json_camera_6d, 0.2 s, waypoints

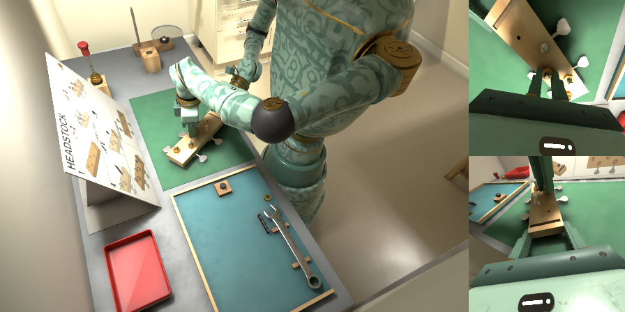R -56 -135 1017, -52 82 -23, -84 -45 30, 63. L -131 -79 931, -5 61 79, 10 79 -61, 18. Base. Camera 751, 5 -61 -79
{"right": {"position": [-0.056, -0.135, 1.017], "rotation": [-0.140, -0.347, -0.927, -0.842, -0.451, 0.296], "gripper": 0.063}, "left": {"position": [-0.131, -0.079, 0.931], "rotation": [0.994, -0.051, 0.098, 0.100, 0.789, -0.606], "gripper": 0.018}, "base": [0.000, 0.000, 0.000]}

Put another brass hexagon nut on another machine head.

{"right": {"position": [-0.056, -0.134, 1.017], "rotation": [-0.139, -0.348, -0.927, -0.843, -0.450, 0.295], "gripper": 0.053}, "left": {"position": [-0.131, -0.079, 0.931], "rotation": [0.921, 0.333, -0.202, -0.386, 0.718, -0.579], "gripper": 0.000}, "base": [0.000, 0.000, 0.000]}
